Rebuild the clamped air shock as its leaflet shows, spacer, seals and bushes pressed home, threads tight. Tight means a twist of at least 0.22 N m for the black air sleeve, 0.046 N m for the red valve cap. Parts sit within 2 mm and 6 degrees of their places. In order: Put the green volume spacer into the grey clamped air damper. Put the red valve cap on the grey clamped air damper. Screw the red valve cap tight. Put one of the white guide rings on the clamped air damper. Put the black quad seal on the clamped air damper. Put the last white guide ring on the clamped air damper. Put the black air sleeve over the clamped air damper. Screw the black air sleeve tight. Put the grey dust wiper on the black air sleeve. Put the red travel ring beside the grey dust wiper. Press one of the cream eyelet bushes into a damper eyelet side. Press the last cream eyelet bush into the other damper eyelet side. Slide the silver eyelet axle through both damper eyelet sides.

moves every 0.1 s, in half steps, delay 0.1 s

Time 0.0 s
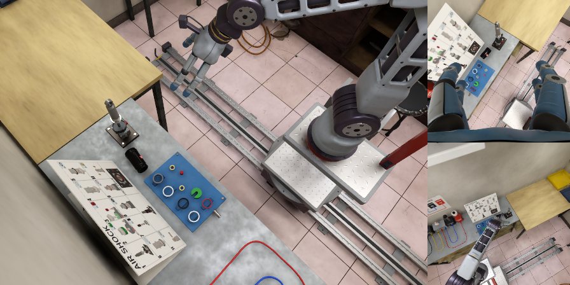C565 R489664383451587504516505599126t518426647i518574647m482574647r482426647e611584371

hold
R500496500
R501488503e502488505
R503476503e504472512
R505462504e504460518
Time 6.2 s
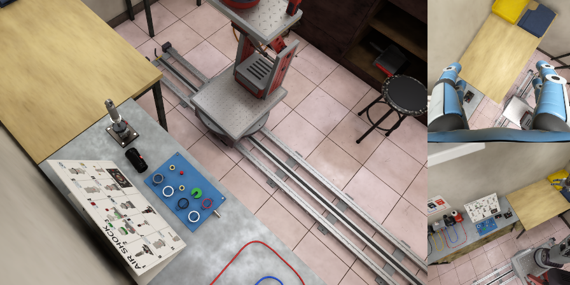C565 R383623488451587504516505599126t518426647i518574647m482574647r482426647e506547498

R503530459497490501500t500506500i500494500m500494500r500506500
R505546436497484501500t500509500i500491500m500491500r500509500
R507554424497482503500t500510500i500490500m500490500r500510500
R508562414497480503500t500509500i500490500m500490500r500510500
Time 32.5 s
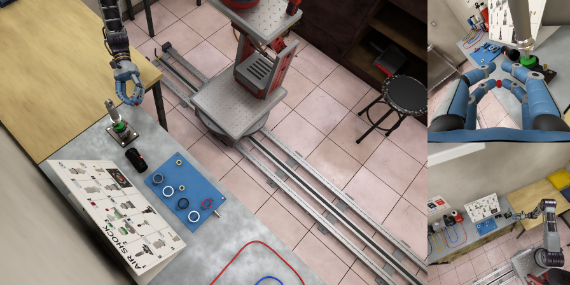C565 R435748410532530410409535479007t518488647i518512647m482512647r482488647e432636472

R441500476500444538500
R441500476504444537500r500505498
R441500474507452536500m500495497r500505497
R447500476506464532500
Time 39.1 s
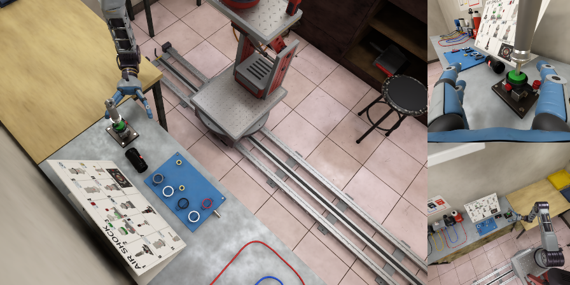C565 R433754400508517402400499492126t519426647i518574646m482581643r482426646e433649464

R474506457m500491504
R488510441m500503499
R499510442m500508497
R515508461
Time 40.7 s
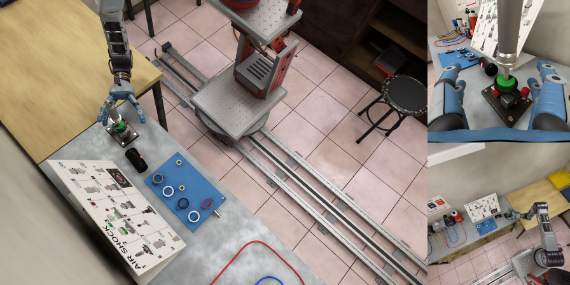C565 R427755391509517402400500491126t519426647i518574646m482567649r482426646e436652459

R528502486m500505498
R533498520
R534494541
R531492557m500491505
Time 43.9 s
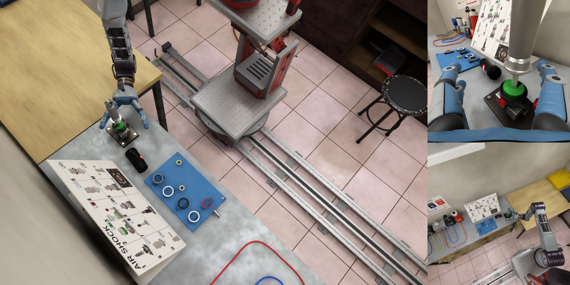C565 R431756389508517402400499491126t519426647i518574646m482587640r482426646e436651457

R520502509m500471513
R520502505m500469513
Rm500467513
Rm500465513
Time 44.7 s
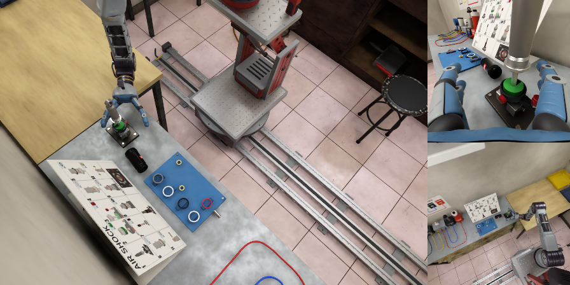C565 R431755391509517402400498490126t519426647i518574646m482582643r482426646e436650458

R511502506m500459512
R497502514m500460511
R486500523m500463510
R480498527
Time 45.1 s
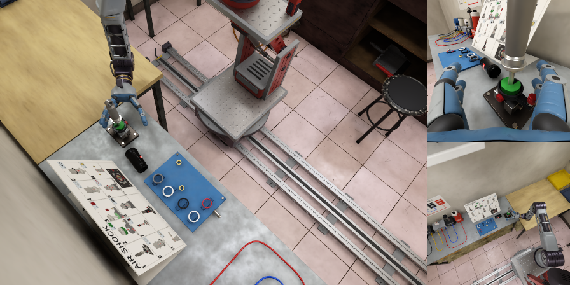C565 R429755392510517402401498490126t519426647i518574646m482569649r482426646e435651460

R486498523m500480504
Rm500491501
Rm500500499
Rm500505498
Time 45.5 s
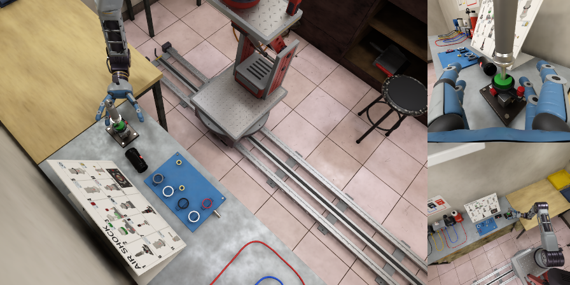C565 R426754395509517402400499490126t519426647i518574646m482549654r482426646e434650463

Rm500510498
Rm500513497
Rm500517495
Rm500515495
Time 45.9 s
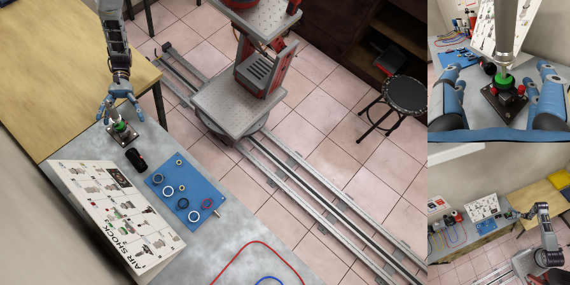C565 R426755396508517402400500492126t519426647i518574646m482561651r482426646e434650463

hold
Rm500506498
hold
R501500503t500502500i500498500m500500499r500502500
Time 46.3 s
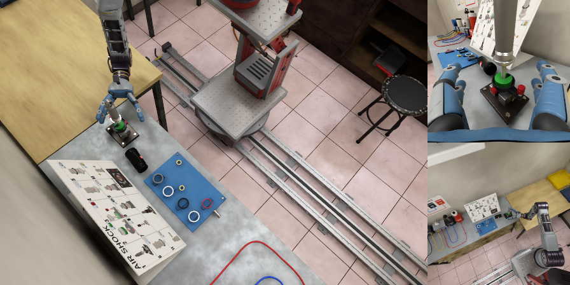C565 R426755396508517402400500492126t519426647i518574646m482573647r482426646e434650463

R501492517501502496500t500506500i500494500m500495500r500505500
R499484534503506492500t500509500i500491500m500492500r500508500
R502474551503510491500t500510500i500490500m500490500r500510500
R513472560505514487500t500509500i500490500m500490500r500511500
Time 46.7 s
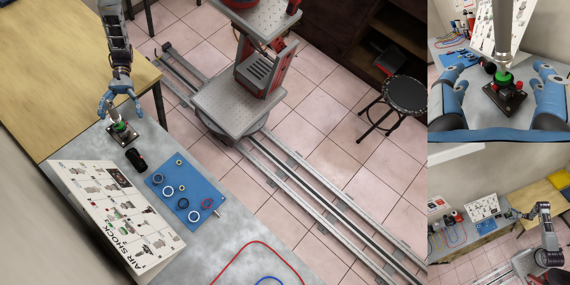C565 R426752401506518402400503495116t519434647i518566647m482567647r482433647e433648466

R538474551511520480500t500507500i500490500m500490500r500511500
R564480530519524477500t500505500i500489500m500489500r500511500
R580486506528528480500t500505500i500489500m500489500r500511500
R584492491534530486500t500506500i500489500m500490500r500511500
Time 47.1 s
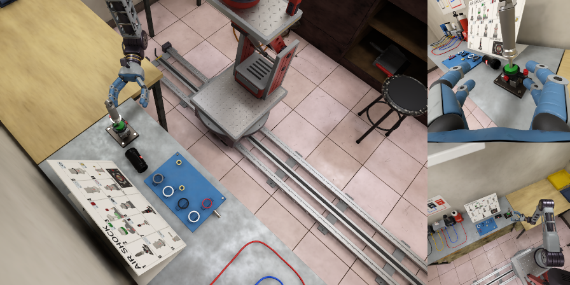C565 R435748410494528404402516511094t519443647i518554647m482554647r482447647e432638470

R579498468539526497500t500507500i500489500m500490500r500511500
R566502449538520507500t500508500i500488500m500489500r500511500
R551506431535516516500t500508500i500488500m500489500r500512500
R537510422530514523500t500509500i500495500m500490500r500505500
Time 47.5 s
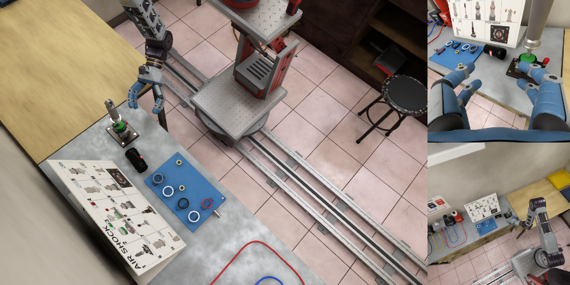C565 R449748403478552417406511532072t519452647i518540647m482541647r482460647e444624448

R530512417527514526500t500509500i500495500m500495500r500505500
R528512417523516525500t500508500m500496500r500503500
R529512415519518525500
R529512415515522524500t500505500
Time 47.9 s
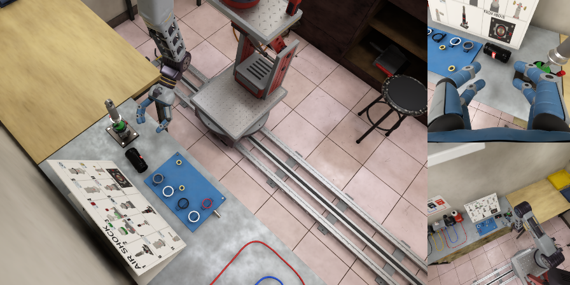C565 R455751387460560431410488541055t519463647i518534647m482534647r482466647e468620422

R529514415509526522500t500503499i500495499m500495499r500505499
R528514412506530521500t500508498i500487497m500488497r500512497
R528514412501532515500t500501500i500501500m500501500r500499500
R530514413496536511500i500504501r500496501
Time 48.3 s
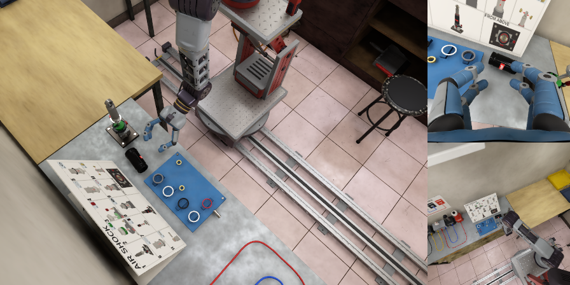C565 R461754370440557444422472556041t519469646i518526645m482527645r482473645e495623406

R529514415490542505500
R529514415485544499500
R527514416481546494500m500501500
R527512416477548488500
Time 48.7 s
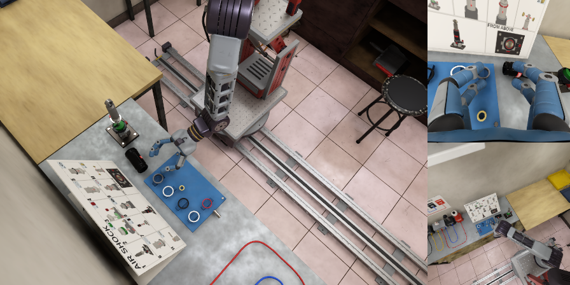C565 R467757351423552462445478581049t519467647i518533647m482533647r482467647e518633398

R527512421476546483500
R525510426477538481500
R519510439480524485500
R514508454486512493500
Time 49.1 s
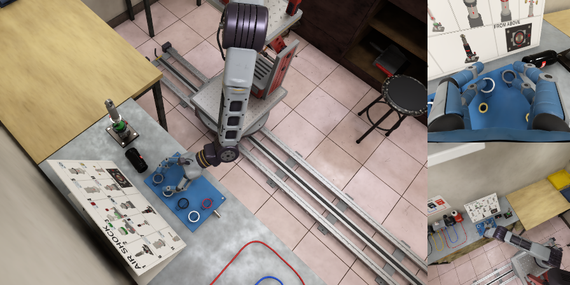C565 R472760336421556475468497595049t519467647i518533647m482533647r482467647e524641396

R508504475492504497500
hold
hold
R498500499
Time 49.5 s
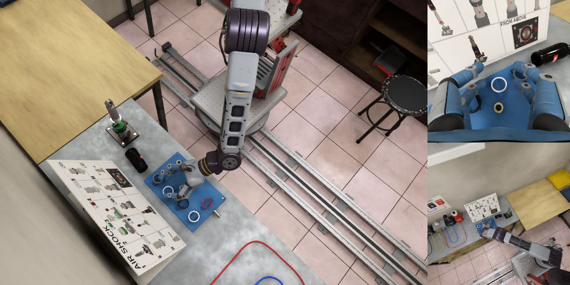C565 R474760333421556474469500595049t519467647i518533647m482533647r482467647e525643396

hold
hold
hold
R496518499
R492536497500498500500
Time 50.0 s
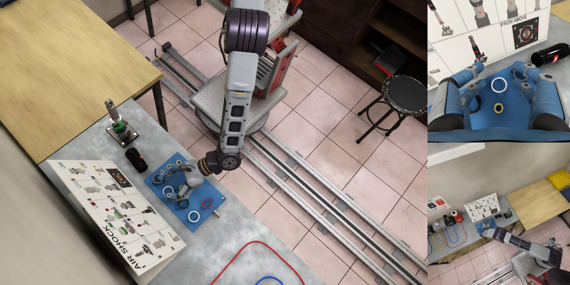C565 R473760333421556474469500595049t519467647i518533647m482533647r482467647e525643396

R491542497
R492532497
R496518499
hold
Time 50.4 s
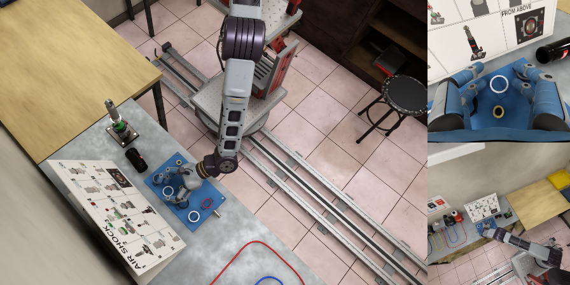C565 R472768332421556474469500595049t519467647i518533647m482533647r482467647e524651395

hold
R500502500t500502500i500498500m500498500r500502500
Rt500505500i500495500m500495500r500505500
Rt500505500i500495500r500505500
Rt500505500i500495500m500495500r500505500
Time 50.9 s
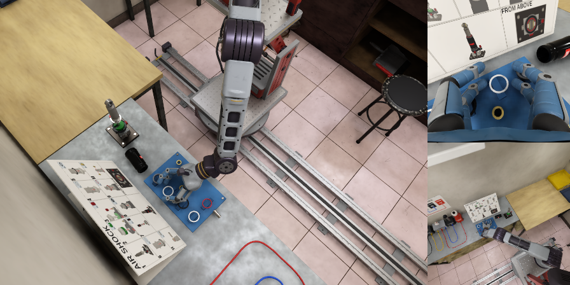C565 R472768332421556474468500595044t519470647i518530647m482532647r482470647e524651395

Rt500504500m500495500r500504500
Rt500503499i500496499m500495499r500505499
Rt500509497i500487496m500486496r500513496
R500502500500500500500t499500500i500499500m500496500r500500499
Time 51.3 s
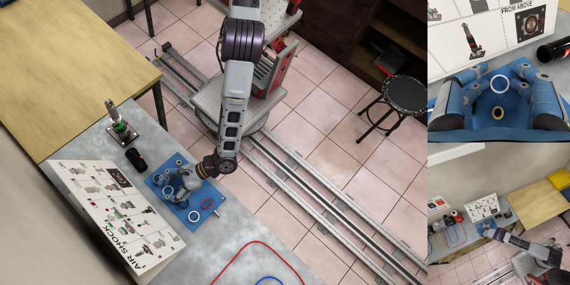C565 R472768332421556474468500595034t519475646i518525646m482528646r482475646e524651395

R500498500t500498501r500498501
R500484500i500506502m500497501
R500468500
R501454498
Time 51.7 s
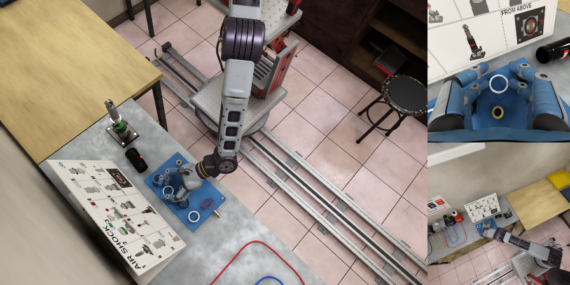C565 R472766332421556474468500595033t519475647i518524646m482526647r482473647e524650395

R500452500
R500466500r500502499
R500486500
Rr500503499
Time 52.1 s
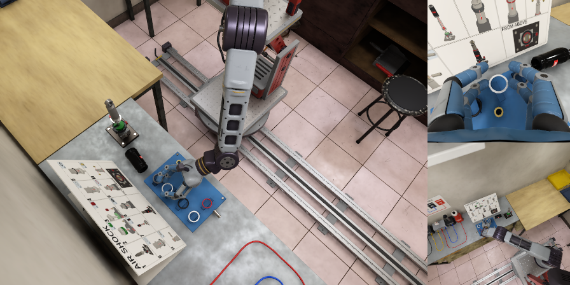C565 R472758332421556473468500595034t519475647i518525647m482525647r482473647e524641396

Rm500499499
R497498503
R485482518500496500500r500503500
R469462536500490500500
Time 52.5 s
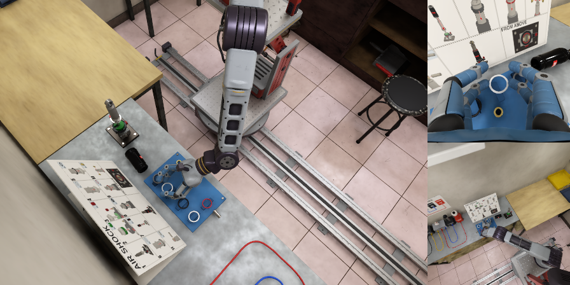C565 R471758333421556473468500595034t519475647i518525647m482526647r482473647e524641396

R455444552500484500500r500503500
R448436560500482500500
R446432566501482498500
R446432566501482498500m500497499r500503499
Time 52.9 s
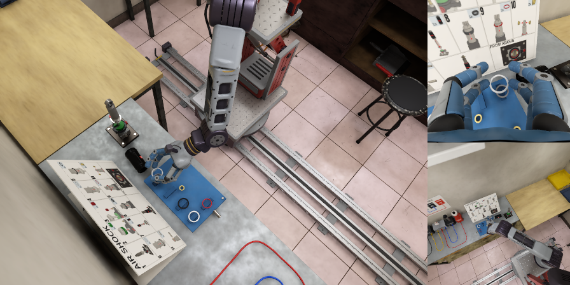C565 R462746343425556464457500590034t519475647i518525647m482526647r482474647e516625399

R443432567500482500500
R444432565499482502500
R444430565502482501500
R446430566502482501500m500497500
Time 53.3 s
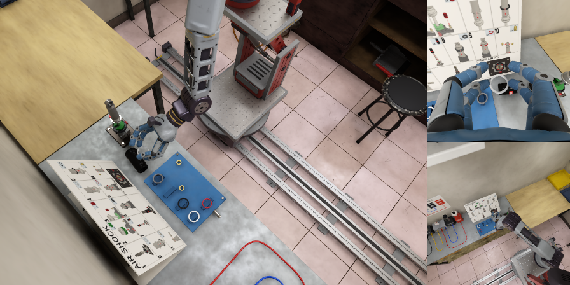C565 R451732357430556455446500584034t519475647i518525647m482526646r482474647e503607408

R445432568500482500500
R444434565500482500500
R441434567500484500500
R441438568500484500500
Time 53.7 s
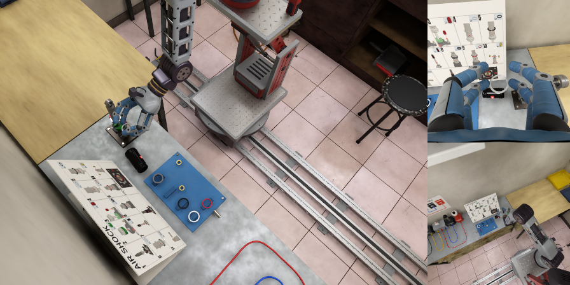C565 R438715372438556446434500575034t519475647i518525647m482526647r482474647e488589427

R439458574500486500500
R437478574500490500500
R446496564
R460502548500498500500r500503499
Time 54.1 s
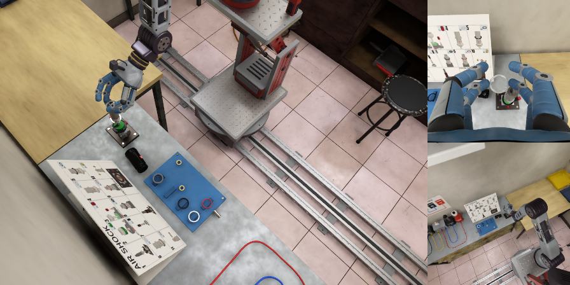C565 R427709385442556441429500570034t519475647i518525647m482526647r482474647e480583438

R478504526
Rm500496499
hold
hold
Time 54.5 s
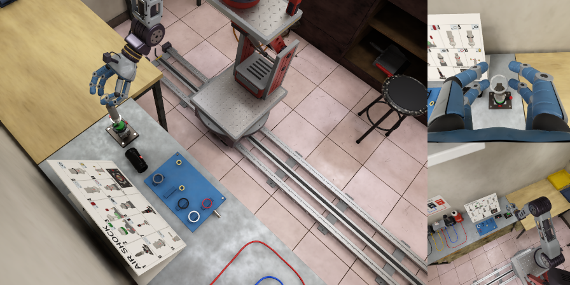C565 R423710390442556441429500570034t519475647i518525647m482526647r482474646e474583443

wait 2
R501508503
R502518505
R501532504
R499542502
